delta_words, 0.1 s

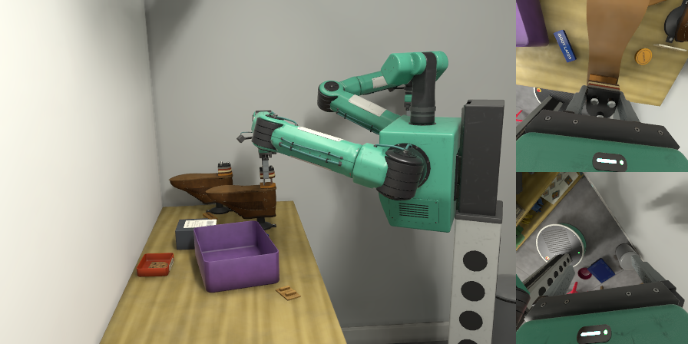R 625 328 2038, 0 100 0, 44 0 90, 110. L 11 472 1848, 0 100 0, -4 0 100, 55. Base. Camera 1469, -1 24 97, 100 4 0

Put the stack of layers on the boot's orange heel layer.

R tipaway 0 L down 10 tipaway 0 close 10 B500500500
